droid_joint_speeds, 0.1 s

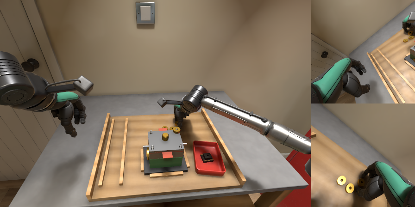R joints 73 37 -72 83 43 -64 49, 644 -152 33, 0 0 -100, 100 0 0, 21, tips 15 22 124, 15 72 125, 6 44 74, -10 40 66, -21 39 59. L joints 72 58 -53 126 55 -91 58, 483 181 186, 0 0 -100, -100 -1 0, 35, tips 15 -22 125, 24 -72 126, 7 -72 126, -10 -41 66, -21 -39 59. Torso joints 234. Base. Camera 152 -8 483, 82 -8 -57, -9 -100 1

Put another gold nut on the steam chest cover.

[0.00, 0.00, 0.00, 0.00, 0.00, 0.00, 0.00, 0.89, 0.000, 0.050, 0.000, 0.000, -0.060, 0.000, 0.000, 0.000, 0.000, 0.000, 0.000, 0.000, 0.000, 0.000, 0.000, 0.00, 0.00, 0.00, 0.00, 0.00, 0.00, 0.00, 0.63, 0.000, 0.000, 0.000, 0.000, 0.000, 0.000, 0.000, 0.000, 0.000, 0.000, 0.000, 0.000, 0.000, 0.000, 0.000, 0.000, 0.000, 0.000, 0.00]
